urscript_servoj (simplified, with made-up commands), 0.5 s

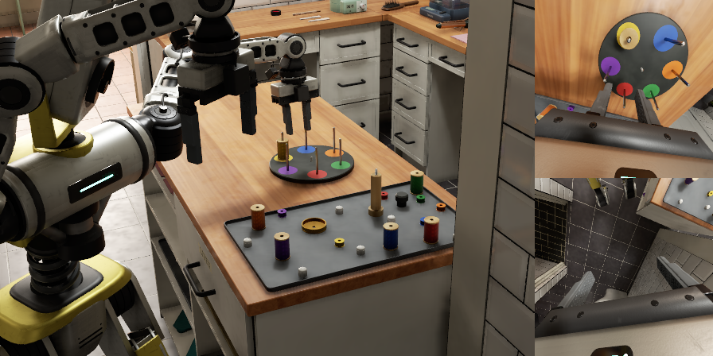R joints 152 -6 -131 51 -18 105 -137, 403 4 432, 0 0 -100, 0 100 0, 110. L joints 74 129 -85 66 109 -87 -88, 27 720 124, 11 -5 -99, 44 90 0, 41. Torso joints 389. Base. Camera 1071 -747 848, -56 71 -43, 80 60 -5
right: servoj([2.6584, -0.1061, -2.2824, 0.8934, -0.3062, 1.8342, -2.3981])
right: rq_move(0)
left: servoj([1.2984, 2.2439, -1.4821, 1.1598, 1.8953, -1.5183, -1.5428])
left: rq_move(160)
set_torso([0.389])
set_base([0.000, 0.000, 0.0000])

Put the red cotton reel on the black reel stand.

left: servoj([1.2023, 2.1137, -1.3318, 1.3896, 1.8532, -1.4932, -1.1658])
set_base([0.000, 0.000, 0.0001])
